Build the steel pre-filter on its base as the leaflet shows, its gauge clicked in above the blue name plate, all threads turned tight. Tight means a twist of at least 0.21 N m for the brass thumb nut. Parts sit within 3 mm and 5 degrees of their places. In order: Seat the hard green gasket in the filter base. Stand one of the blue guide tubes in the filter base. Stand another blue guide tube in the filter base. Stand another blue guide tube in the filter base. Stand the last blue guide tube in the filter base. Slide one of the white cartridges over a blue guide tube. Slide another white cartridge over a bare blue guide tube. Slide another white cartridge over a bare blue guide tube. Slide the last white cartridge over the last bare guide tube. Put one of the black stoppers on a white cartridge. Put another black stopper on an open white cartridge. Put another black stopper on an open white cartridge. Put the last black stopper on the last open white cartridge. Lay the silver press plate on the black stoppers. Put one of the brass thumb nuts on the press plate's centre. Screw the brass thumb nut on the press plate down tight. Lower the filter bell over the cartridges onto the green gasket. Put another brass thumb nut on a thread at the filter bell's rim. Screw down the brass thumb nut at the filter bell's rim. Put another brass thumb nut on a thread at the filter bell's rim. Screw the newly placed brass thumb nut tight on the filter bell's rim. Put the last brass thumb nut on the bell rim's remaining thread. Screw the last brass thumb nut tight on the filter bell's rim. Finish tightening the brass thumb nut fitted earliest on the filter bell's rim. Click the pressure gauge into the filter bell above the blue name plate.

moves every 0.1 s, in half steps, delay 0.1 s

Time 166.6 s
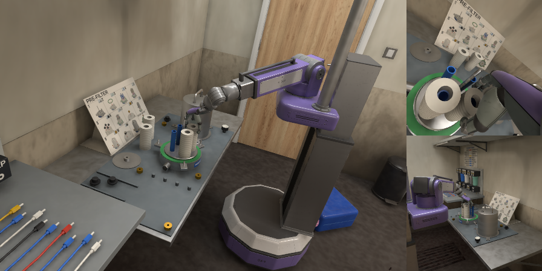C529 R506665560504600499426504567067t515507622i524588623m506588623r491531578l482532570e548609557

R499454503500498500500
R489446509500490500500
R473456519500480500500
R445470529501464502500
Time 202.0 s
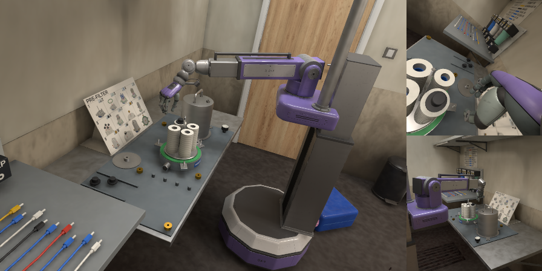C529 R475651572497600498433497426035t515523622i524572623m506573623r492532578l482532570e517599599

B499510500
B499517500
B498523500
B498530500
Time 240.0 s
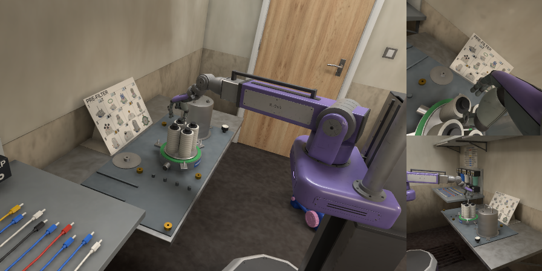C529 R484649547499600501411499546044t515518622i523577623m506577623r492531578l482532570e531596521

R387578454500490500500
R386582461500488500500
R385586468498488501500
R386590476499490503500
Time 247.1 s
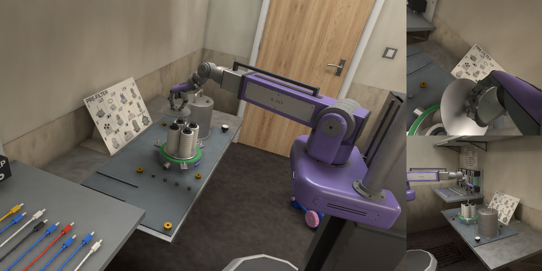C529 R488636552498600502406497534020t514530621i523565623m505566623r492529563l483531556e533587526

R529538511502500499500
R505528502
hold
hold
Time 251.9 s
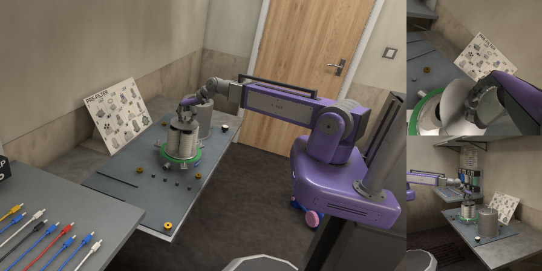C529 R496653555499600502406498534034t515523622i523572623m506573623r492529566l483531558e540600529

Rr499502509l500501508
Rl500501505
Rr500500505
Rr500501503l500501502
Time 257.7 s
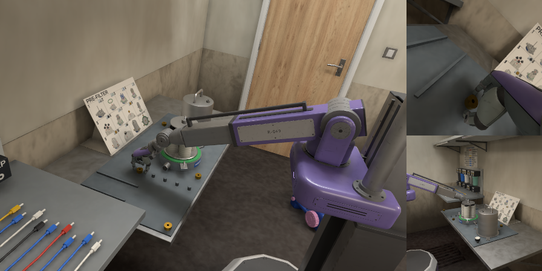C529 R451705519500600500406500534019t515521622i515574623m506537586r492532578l482532570e498646503

Rt500505499i500496500m500499500r500499499
Rt501509497i501492499m500498497r500499496l501500498
Rt502516494i502486497m500498496l501499496
Rt502516494i502484496m500498496r500499496l502499496
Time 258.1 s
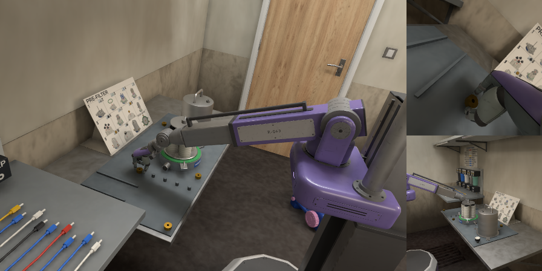C529 R451705519500600500406500534009t515527622i515567623m506536586r492531577l482532570e498646503

Rt502519494i503481496m500498496r500499496l502499496
R497504497m500498496r500499496l502500496
Rm500499496r500499496l501499496
Rm500499496r500499496l501499496
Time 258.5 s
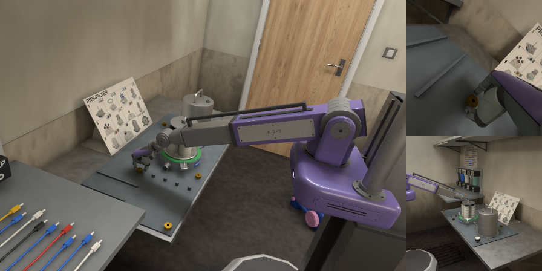C529 R451705519500600500406500534006t515528622i516566623m506533581r492530573l483531564e498646503

R499504498t503520493m500499496r500499496l500499496
Rm500499496r500499496
Rm501499496r500499496l500501498
Rm501499496r500500496
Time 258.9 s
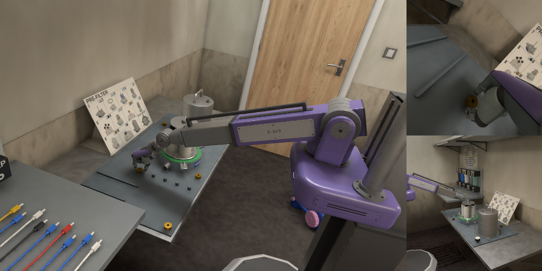C529 R451705519500600500406500534006t514528622i516565623m506532576r492529568l483530559e498646502

hold
Rt504520493m500500497r500500497l500501499
hold
hold
hold
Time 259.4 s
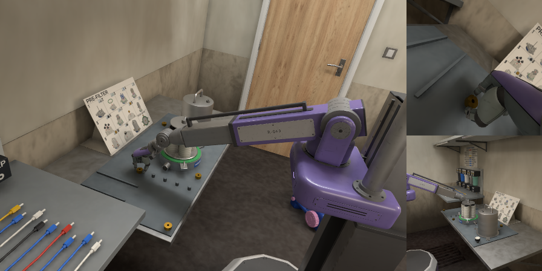C529 R451705519500600500406500534006t515528622i516565623m507532571r492529565l483531556e498646503

hold
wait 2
R501472502
R505438506
R517406519
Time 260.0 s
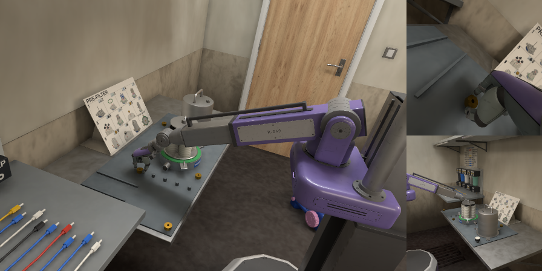C529 R451704519500600500406500534006t515527622i516565623m507532571r492528564l483531556e499644503

R529394531500502500500
R539388544
R544390548499504498500
R548394553
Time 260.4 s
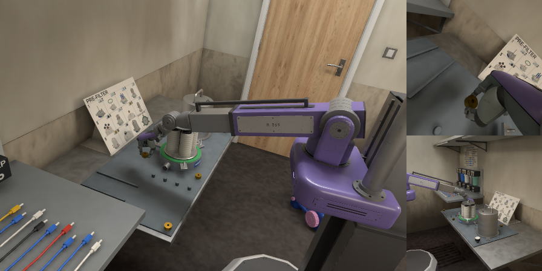C529 R457683525499600500406499535006t515527622i516565623m507532570r492528564l483531556e504626507

R550396554500502500500
R555398554
R558402555
R564406559
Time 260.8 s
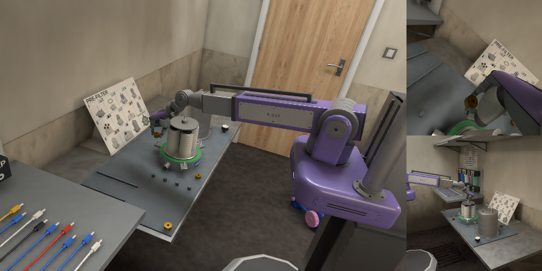C529 R467662536499600500407499536006t515527622i516565623m507532570r492528564l483531556e515608515

R570412563
R575422565499498498500
R578436566
R573460560500496500500t504521493i501484496m500501499r500500498
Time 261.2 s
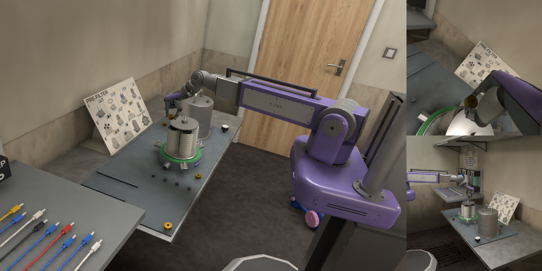C529 R482643548499600500407499536006t515527622i516565623m507532570r492528564l483531556e527592524

R561486547
R538512531
R517526514
R502522504
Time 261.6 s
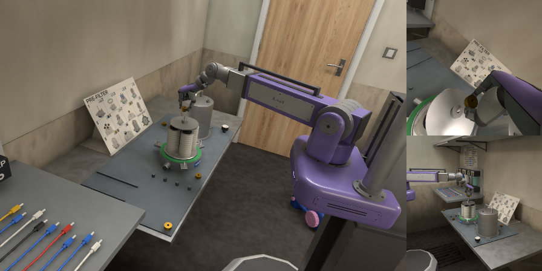C529 R494639558498600499406499534006t516527622i515565623m507533570r492528564l483531556e538588532

R497512499
hold
hold
hold
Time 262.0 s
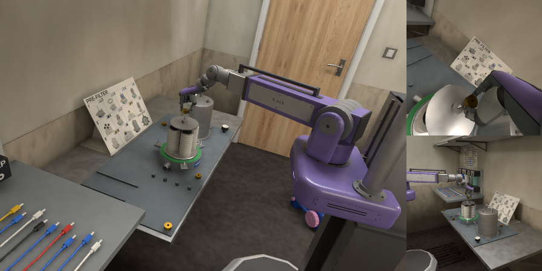C529 R495641559499600500406499534006t516527622i515565623m507533570r492528564l483531556e538591533

hold
hold
R497500497
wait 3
R498504495t501521493
R499504492
R499504487
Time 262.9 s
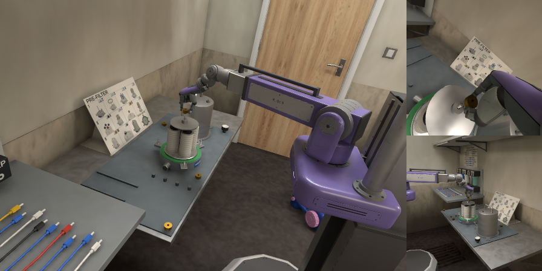C529 R495641559499600500406499534006t516527622i515565623m507533570r492528564l483531556e538590533

R501504487
R501504487499500498500
R500506489
R499510494
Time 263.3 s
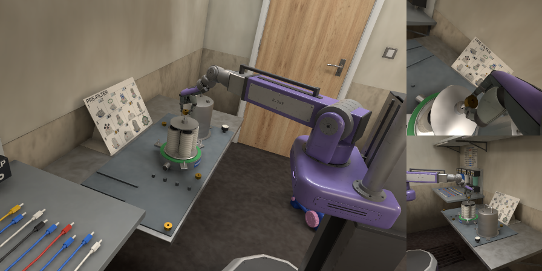C529 R495641556499600499406499534006t515527622i515565623m507533570r492528564l483531556e539591531

R498514496
R497514499
R497514499
R497514499
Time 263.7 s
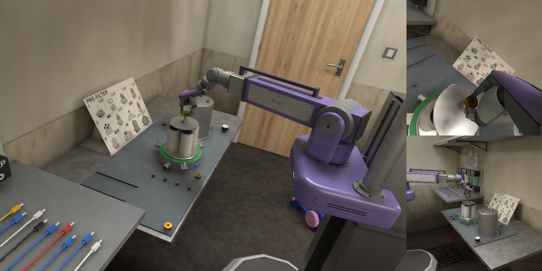C529 R496643556500600499406500534006t515527622i515565623m507533570r492528564l483531556e539592530

R497514497
R497514497
R497514499
R497514499502500499500
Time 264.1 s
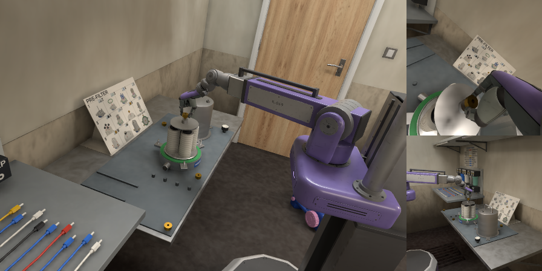C529 R495646556500600499406500534006t515527622i515565623m507533570r492528564l483531556e539594530

R497510499
R497506499
R497506499
hold
hold
R497502499
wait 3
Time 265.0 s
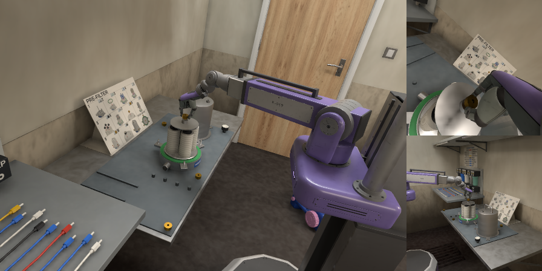C529 R496647556500600500406500534008t515526623i515566623m507533570r492528564l483531556e539595530

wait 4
Rt502519494i502486497
Rt501509498i501493499r500500499
Rt500499500i500501500r500500501
Rr499500500
Rr500500499
Rt500499500i500501500r500500499
Ri500502500m500500501r500500501
Rt500495499i500506500m500500503r500500503l500500502
Rt500493499i500509500m500500507r500499505l500499506
Ri500508500m499502511r499501508l500500510
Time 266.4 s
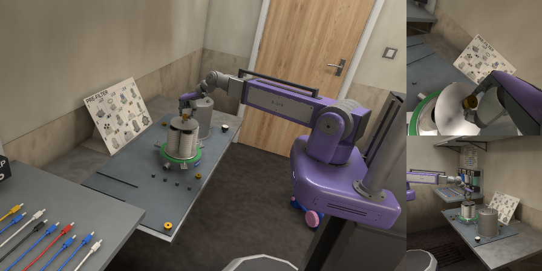C529 R496647556500600500406500534014t515523622i515570623m507533572r492528566l483531557e539595530

Rm499502507l500500505
Rm499501505l500500505
Rm500501503r500501503l500501506
Rm500501503r500501503
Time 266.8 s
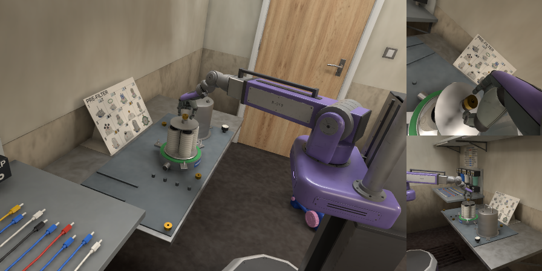C529 R496647556500600500406500534022t515518622i515577623m506534581r491529574l482531565e539595530

Rm500501503r500501503l500502504
Rm500501503r500501502l500501502
Rm500501503l500501502
Rm500501503
R499502492498500501500
R502504475488500503500
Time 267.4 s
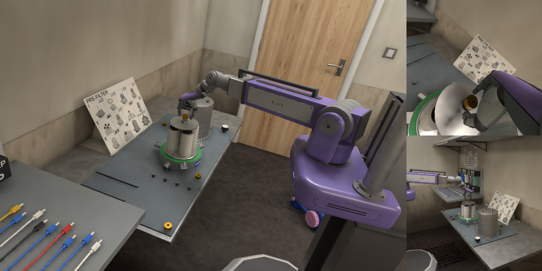C529 R496647556500600500406500534024t515518622i515577623m506536586r492531578l482532570e539595530

R506506464479500507500
R507504473474500510500
R506502489474500510500
R504500505483500505500
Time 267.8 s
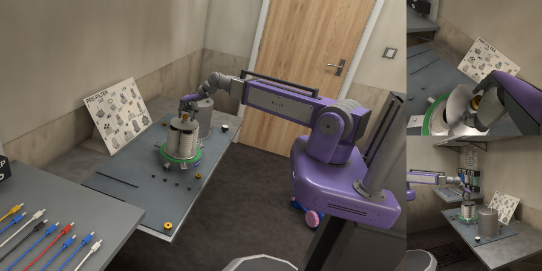C529 R497647551496599488406500534024t515518622i515577623m506536587r492531579l482532570e542596530

R507502516492500501500
R511502519
R516504521
R522504525i499499500
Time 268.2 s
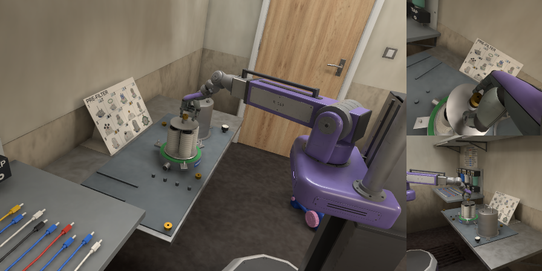C529 R499647553493598480406500534024t515518622i516578623m506536587r492531579l482532570e544596536

R531504526i499495500
R543502514i499491500
R544502496i500488500
R527502481i501487500
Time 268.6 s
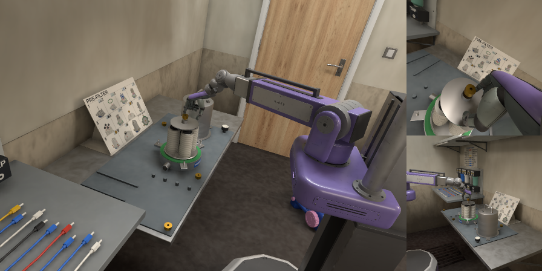C529 R504647557493598480406500534028t515518622i514585622m506536587r492531579l482532570e549596539

R502504475
R484504474i500501500
R477504473i500504500
R470502472
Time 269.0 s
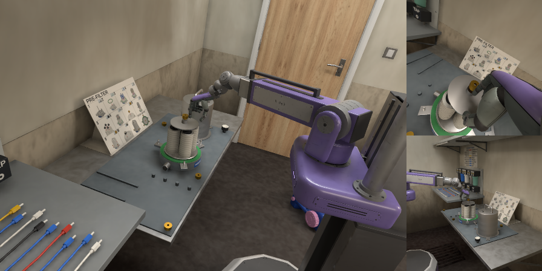C529 R507647553493598480406500534021t515518622i515572622m506536587r492531579l482532570e552596535

R462502473i500508501
R450504487i500511501
R450504505i499513501
R471504517i499512500
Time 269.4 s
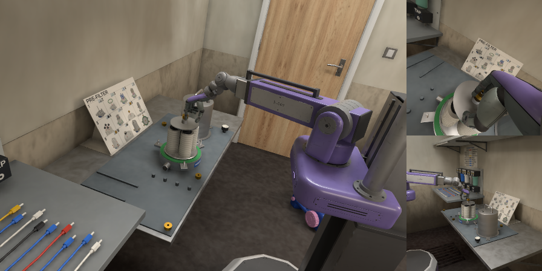C529 R501647549493598480406500534021t515518622i516571623m506536587r492531579l482532570e546596532

R496502519i500502500
R513502518i500497500
R517502519i500496500
R521504523i500497500
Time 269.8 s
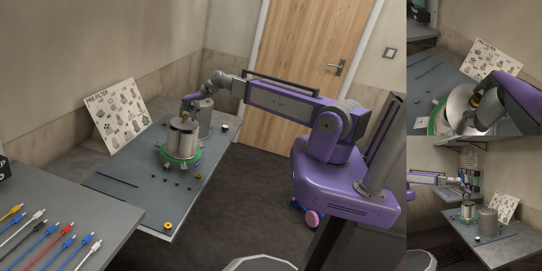C529 R499647553493598480406500534025t515518622i515580623m506536587r492531579l482532570e544596536

R528504525500500500500i499493500
R541504514i499490500
R544502496i500487500
R527502481i501487500
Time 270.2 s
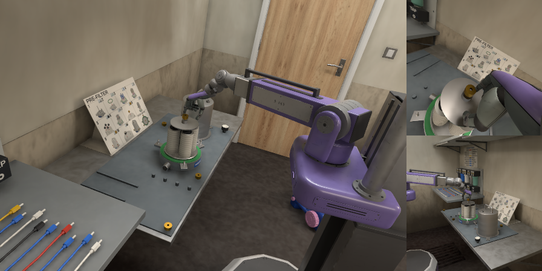C529 R504647557493598480406500534028t515518622i514584623m506536587r492531579l482532570e549596539

R504504474
R486504473i500501500
R477504473i500504500
R471502474
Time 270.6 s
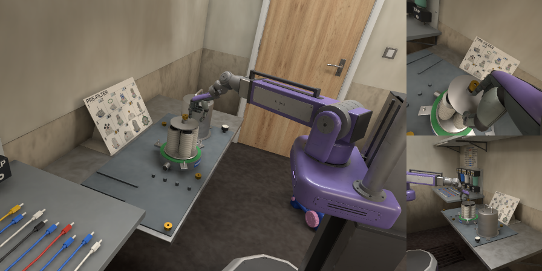C529 R507647553493598480406500534022t515518622i515572623m506536587r492531579l482532570e552596535

R461502476i500508500
R450504487i500511501
R449504503i499514501
R471504517i499513500
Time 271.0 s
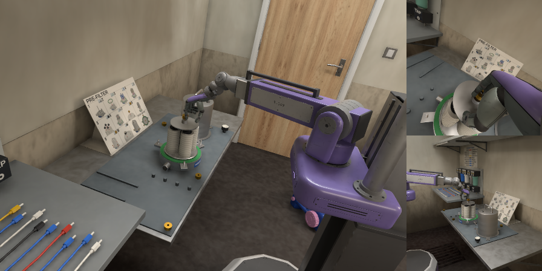C529 R501647549493598480406500534020t515518622i516570622m506536587r492531579l482532570e546596532

R496502519i500503500
R513502518i500497500
R517502519
R521504523i500496500
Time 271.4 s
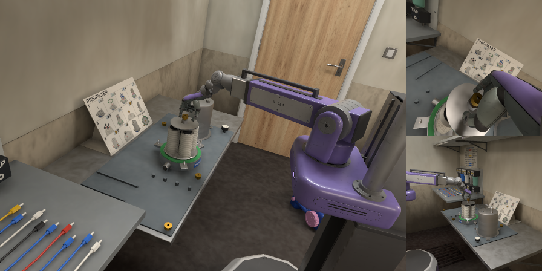C529 R499647553493598480406500534026t515518622i515581623m506536587r492531579l482532570e544597536

R528504525i499494500
R542502512i499490500
R544502496i500488500
R527502481i501487500
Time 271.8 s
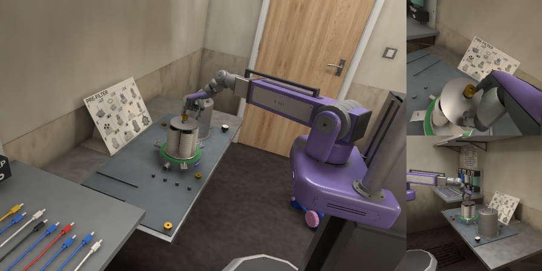C529 R504647557493598480406500534028t515518622i514585622m506536587r492531579l482532570e549596539

R504504474
R486504473i500501500
R477504473i500504500
R471502474
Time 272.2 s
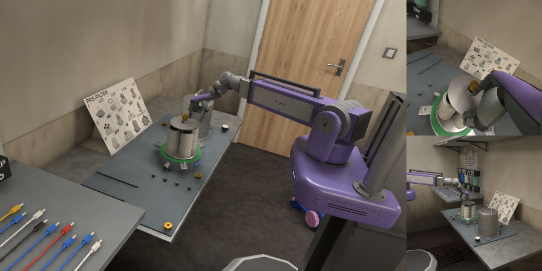C529 R507647553493598480406500534022t515518622i515573623m506536587r492531579l482532570e552597535

R461502476i500507501
R449504488i500511501
R448504501i500513501
R465504505i499513500
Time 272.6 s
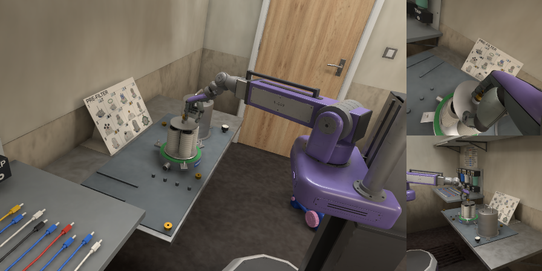C529 R501647549493598480406500534020t515518622i516570623m506536587r492531579l482532570e546597532

Ri500503500
R497502497i500498500
Ri500496500
hold
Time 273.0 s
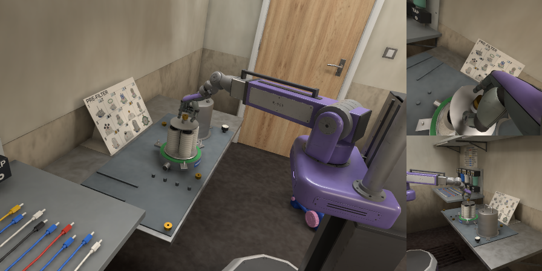C529 R497647550493598480406500534025t515518622i515580623m506536587r492531579l482532570e543597533

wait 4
R503502507
R507502515
R511502519
R515504519
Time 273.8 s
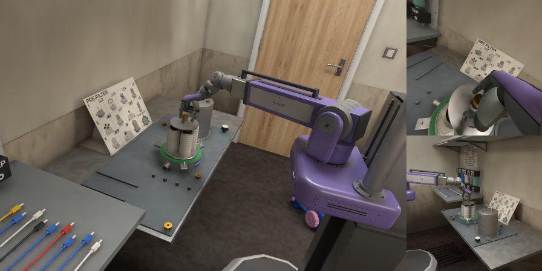C529 R498647551493598480406500534024t515518622i516577623m506536587r492531579l482532570e544597535

R522504525i499498500
R527504527
R540502515i499491500
R545502498i500488500
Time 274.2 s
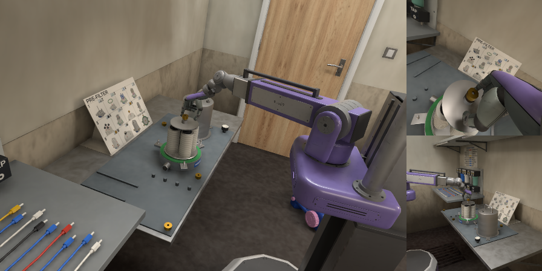C529 R502647556493598480406500534028t515518622i515586623m506536587r492531579l482532570e547597539

R531502482i501487500
R509504476i502489500
R489504474i501499500
R478504475i500504500
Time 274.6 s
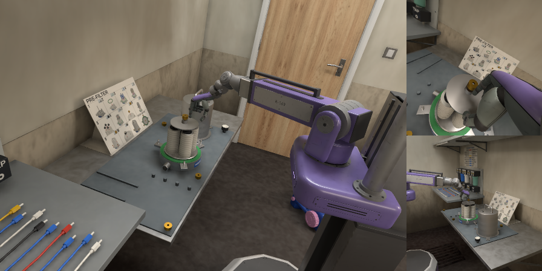C529 R508647555493598480406500534022t515518622i515573623m506536587r492531579l482532570e553597537

R471502474
R464502472i500507500
R451504484i500511501
R447504499i499513501
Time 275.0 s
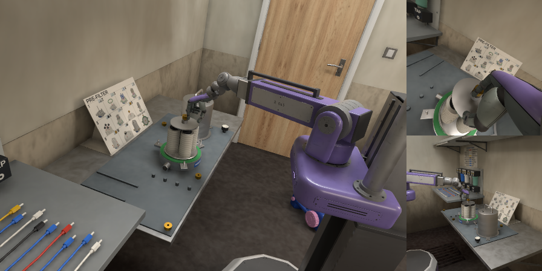C529 R504647550493598480406500534019t515518622i516568622m506536587r492531579l482532570e549597532

R467504515i499512500
R491502519i499503500
R511502519i500498500
R515502519i500496500
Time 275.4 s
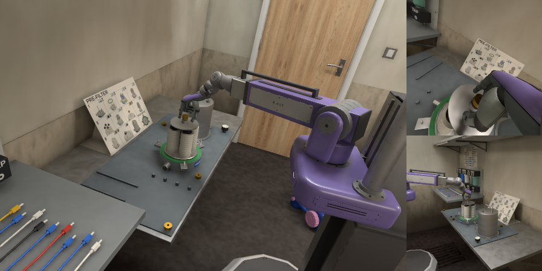C529 R498647551493598480406500534026t515518622i515581623m506536587r492531579l482532570e543597535

R521504523
R527504525i500494500
R540502515i499491500
R546502499i500488500
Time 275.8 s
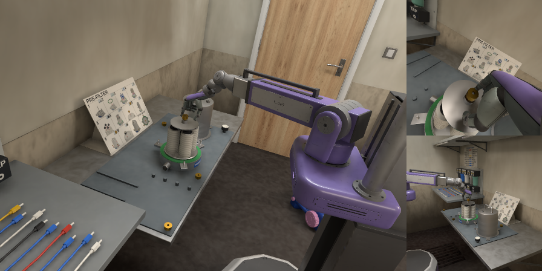C529 R502647556493598480406500534028t515518622i515586623m506536587r492531579l482532570e547597539

R532502484i501487500
R508504474i502489500
R488504473i500499500
R477504473i500504500
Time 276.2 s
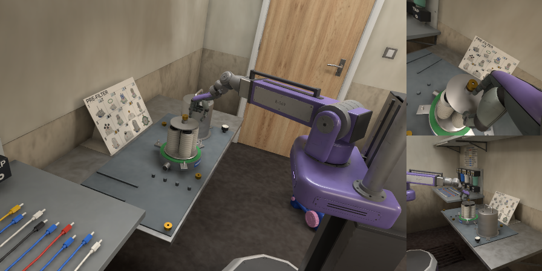C529 R508647555493598480406500534022t515518622i515573623m506536587r492531579l482532570e552597537

R473502473
R464502474i500507500
R452504486i500510501
R447504499i499512501
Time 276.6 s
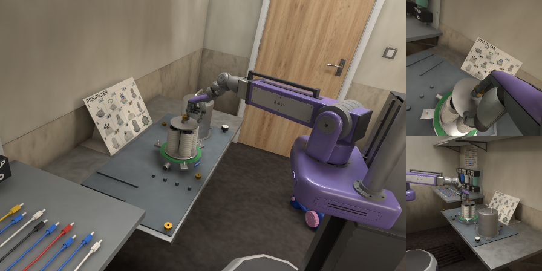C529 R504647550493598480406500534020t515518622i516569622m506536587r492531579l482532570e549597532

R464504514i499513500
R491502519i499504500
R511502519i500498500
R517502519i500496500
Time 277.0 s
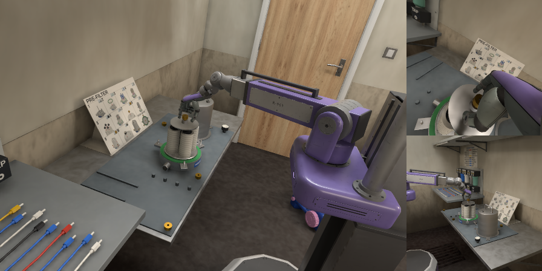C529 R498648551493598480406500534026t515518622i515581623m506536587r492531579l482532570e543597535

R520502524
R527504525i500494500
R540502515i499491500
R548502499i500488500
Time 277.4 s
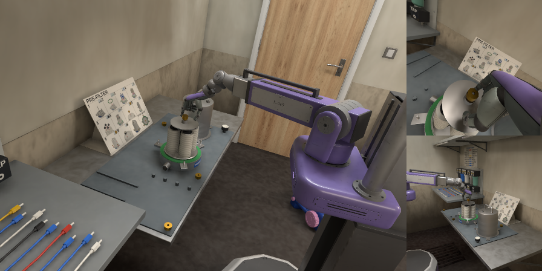C529 R501648556493598480406500534028t515518622i515585623m506536587r492531579l482532570e547597539

R532502484i501486500
R509504476i502488500
R486504473i500499500
R477504473i500504500
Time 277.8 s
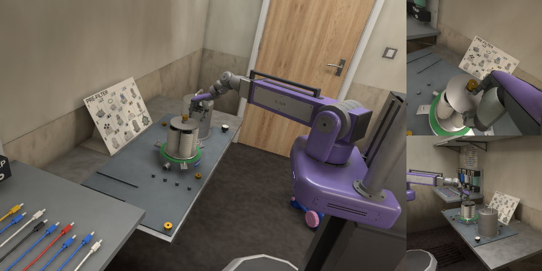C529 R508647555493598480406500534022t515518622i515572623m506536587r492531579l482532570e553597537

R473504473
R464504474i500507500
R451504484i500510501
R446504498i499513501
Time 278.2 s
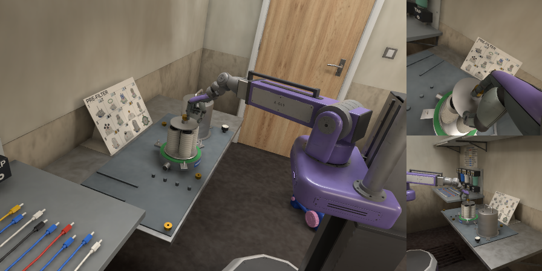C529 R504648550493598480406500534019t515518622i516568622m506536587r492531579l482532570e549597532

R461502506i499513501
Ri499504500
Ri500498500
Ri500496500
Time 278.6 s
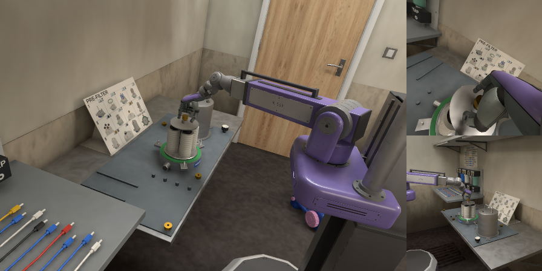C529 R497648550493598480406500534026t515518622i515582623m506536587r492531579l482532570e543597533

R497504497i500497500
hold
hold
R501502508
R507502516
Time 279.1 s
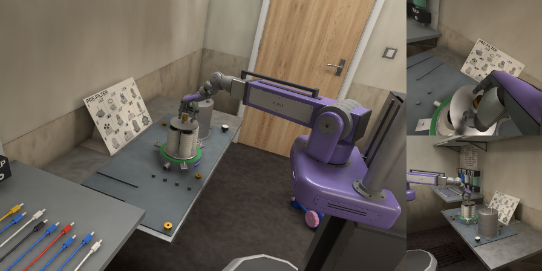C529 R497648550493598480406500534024t515518622i515578623m506536587r492531579l482532570e543597533

R512502521
R516504521
R520504526
R527504527i499495500
